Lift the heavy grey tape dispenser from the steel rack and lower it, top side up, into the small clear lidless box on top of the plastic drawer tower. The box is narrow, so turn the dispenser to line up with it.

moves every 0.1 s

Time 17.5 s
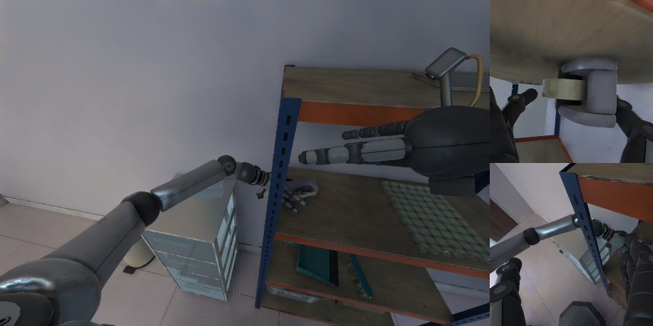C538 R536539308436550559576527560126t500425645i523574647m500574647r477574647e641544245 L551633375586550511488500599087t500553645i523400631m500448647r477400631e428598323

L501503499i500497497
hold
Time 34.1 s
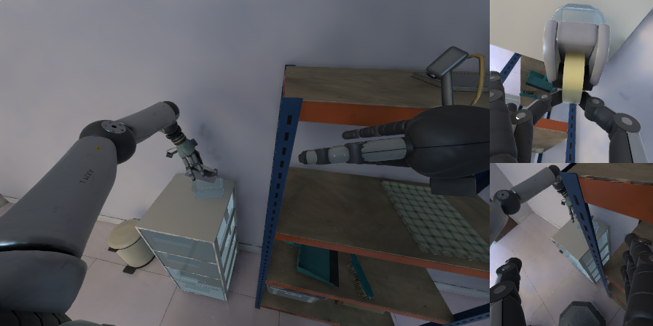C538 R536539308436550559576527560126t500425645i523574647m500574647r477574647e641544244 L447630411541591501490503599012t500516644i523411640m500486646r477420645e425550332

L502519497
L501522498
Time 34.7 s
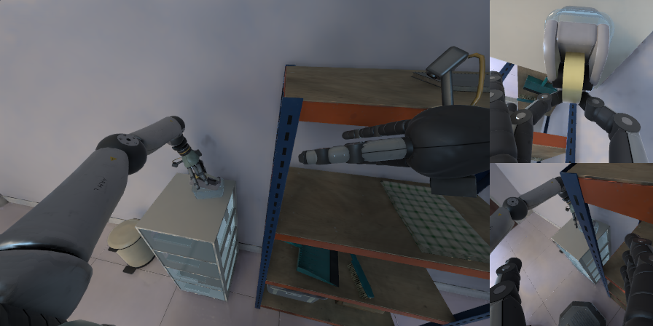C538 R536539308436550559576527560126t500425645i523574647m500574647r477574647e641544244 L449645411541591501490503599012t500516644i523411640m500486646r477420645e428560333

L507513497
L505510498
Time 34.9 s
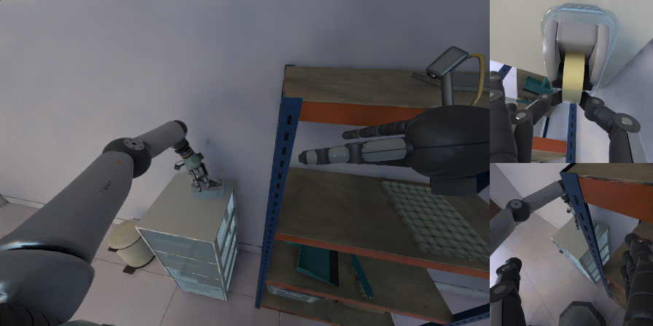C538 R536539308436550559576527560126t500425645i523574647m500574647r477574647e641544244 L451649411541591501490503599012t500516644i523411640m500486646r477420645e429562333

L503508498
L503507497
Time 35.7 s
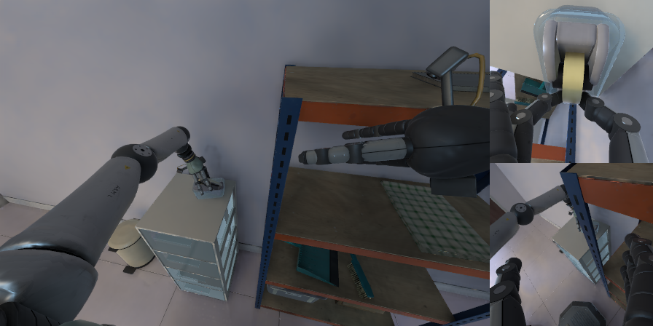C538 R536539308436550559576527560126t500425645i523574647m500574647r477574647e641544245 L452654412541591501490503599012t500516644i523411640m500486646r477420645e432566333

L499503499
L499503498
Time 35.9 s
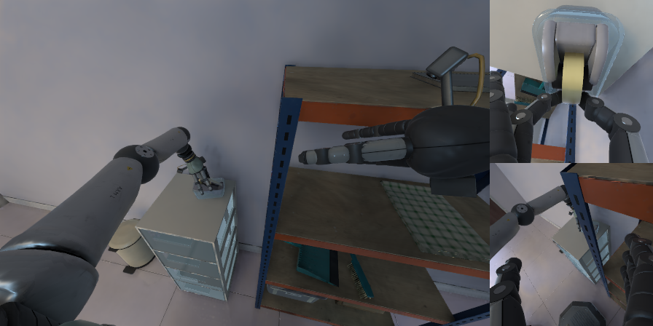C538 R536539308436550559576527560126t500425645i523574647m500574647r477574647e641544245 L452654413541591501490503599012t500515644i523411640m500486646r477420645e433567334

L500503498
hold
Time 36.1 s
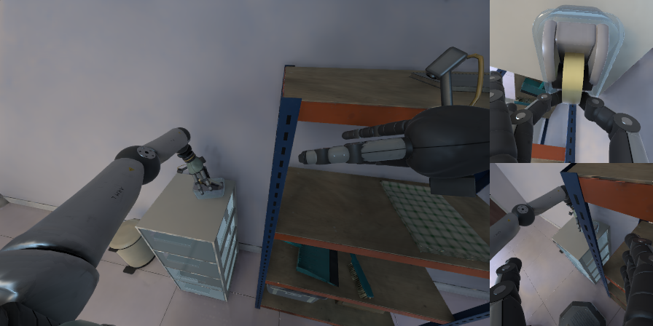C538 R536539308436550559576527560126t500425645i523574647m500574647r477574647e641544245 L452654413541591501490503599012t500515644i523411640m500486646r477420645e433568334

hold
L500503497t500480490m500533482
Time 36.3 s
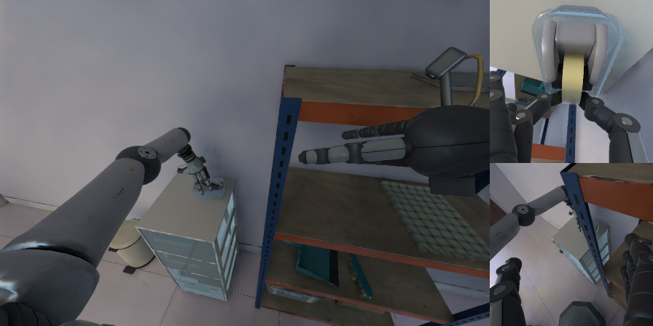C538 R536539308436550559576527560126t500425645i523574647m500574647r477574647e641544245 L452654413541591501490503599012t500515644i523411640m500486646r477420645e434568334

L500500496t500493497m500512496
L499494496t500501500m500500501
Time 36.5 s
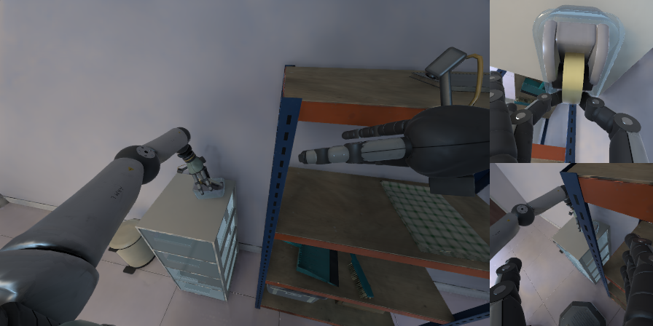C538 R536539308436550559576527560126t500425645i523574647m500574647r477574647e641544245 L452654413541591501490503599013t500516644i523411640m500486647r477420645e433567334

L497487497m500499500
L495478497
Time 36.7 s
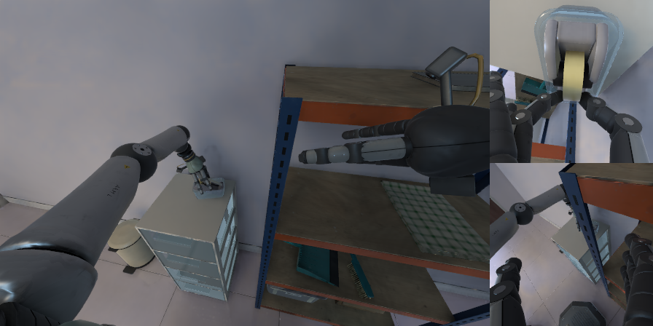C538 R536539308436550559576527559126t500425645i523574647m500574647r477574647e641544244 L451652412541591501490503599016t500518644i523411640m500484648r477420645e432565333

L492471495t500500499m500500499
L487465494t500503500i500498498m500496500r500496498
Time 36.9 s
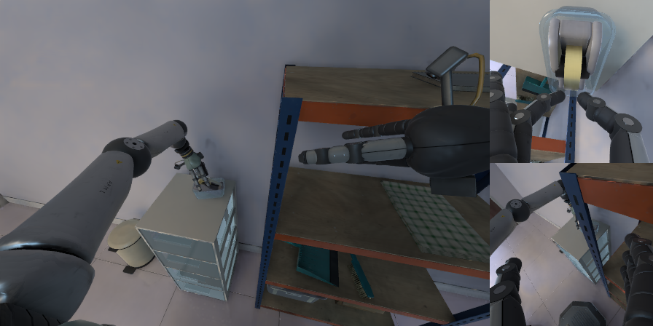C538 R536539308436550559576527560126t500425645i523574647m500574647r477574647e641544245 L450646412540591501490503599015t500517644i523411640m500484647r477420645e428560333

L483461494t500508501i500493495m500493500r500488493
L482464495t500511501i500489492m500490500r500487492
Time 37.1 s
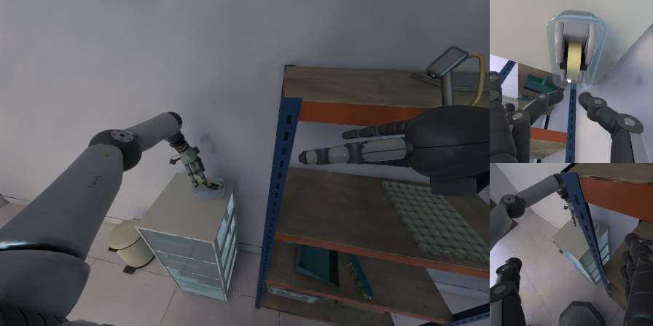C538 R536539308436550559576527560126t500425645i523574647m500574647r477574647e641544245 L446638412540591502490503599021t500520644i523409639m500481647r477415642e425555333

L483469495t500513501i500491493m500489500r500489493
L487477495t500513500i500494495m500488500r500491493
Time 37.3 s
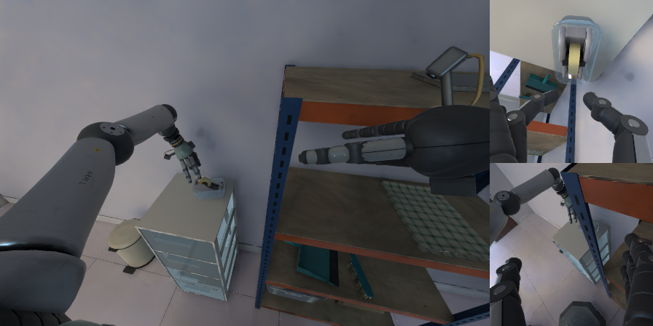C538 R536539308436550559576527560126t500425645i523574647m500574647r477574647e641544245 L443632411540591502490503599030t500524645i523403634m500477647r477409638e423550332

L491484496t500513500m500488500r500492494
L496492497t500513500i500496496m500488500r500493494
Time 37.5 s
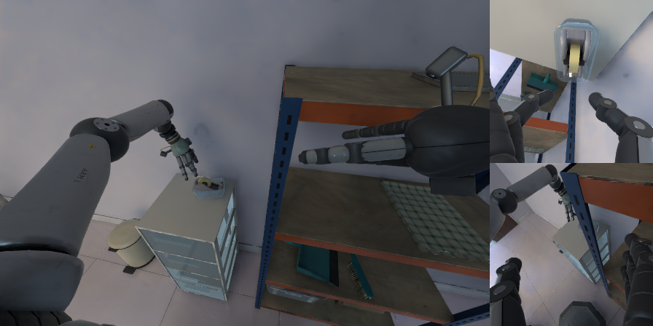C538 R536539308436550559576527560126t500425645i523574647m500574647r477574647e641544245 L440627411541591501490503599048t500534645i523401632m500468647r477402634e422548331

Lt500513500i500497497m500488500
Lt500513500i500497497m500488500
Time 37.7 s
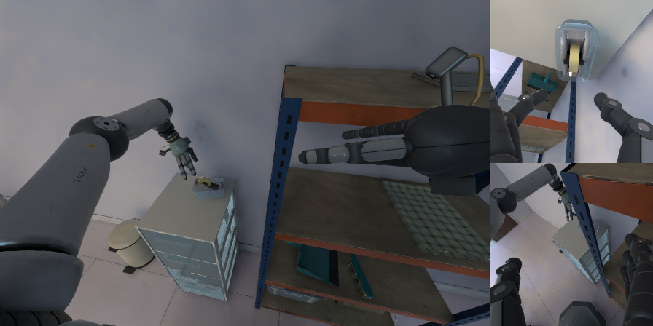C538 R536539308436550559576527560126t500425645i523574647m500574647r477574647e641544245 L440627411540591501490503599062t500541645i523401632m500461647r477399631e422548332

Lt500513500i500497498m500489500
Lt500513500m500489500r500499499
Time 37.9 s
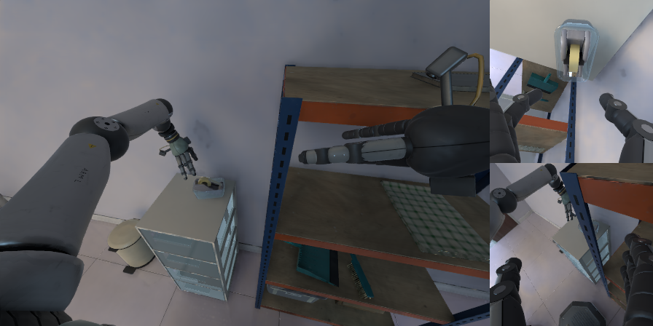C538 R536539308436550559576527560126t500425645i523574647m500574647r477574647e641544245 L440627411540591501490503599077t500548645i523401632m500454647r477398630e422548331

Lt500513500i500497497m500489500
Lt500508500
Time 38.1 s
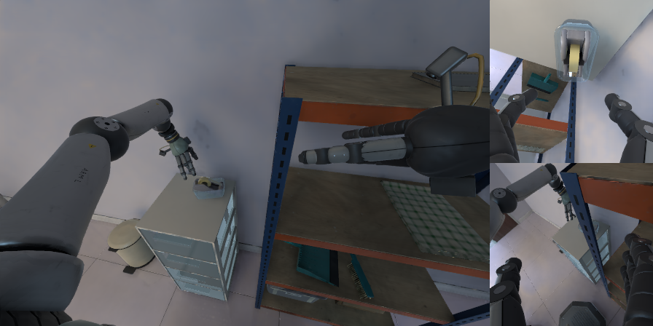C538 R536539308436550559576527560126t500425645i523574647m500574647r477574647e641544245 L440627411540591501490503599091t500555645i523399630m500447647r477398629e422548331

Lm500495499
hold
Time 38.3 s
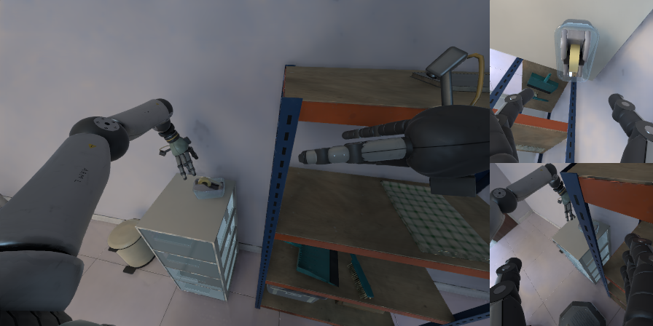C538 R536539308436550559576527560126t500425645i523574647m500574647r477574647e641544245 L440627411540591501490503599098t500559645i523398629m500443647r477397629e422548332

hold
hold
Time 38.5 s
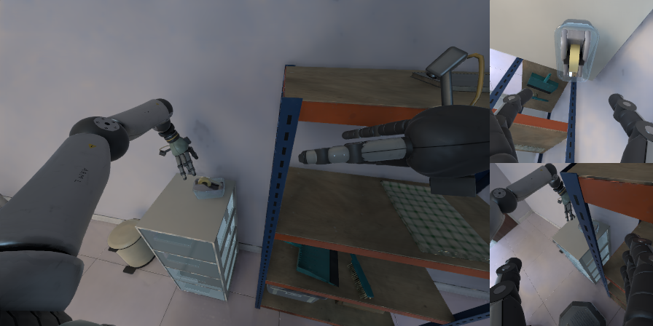C538 R536539308436550559576527560126t500425645i523574647m500574647r477574647e641544245 L440627411540591501490503599099t500559645i523398629m500442647r477397629e422548331

hold
hold
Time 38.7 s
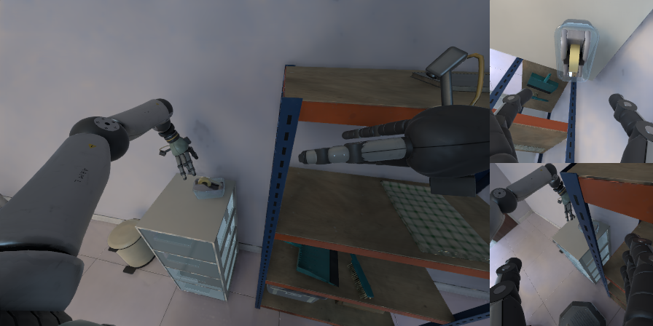C538 R536539308436550559576527560126t500425645i523574647m500574647r477574647e641544245 L440627411540591501490503599099t500559645i523398629m500442646r477397629e422548331

hold
hold
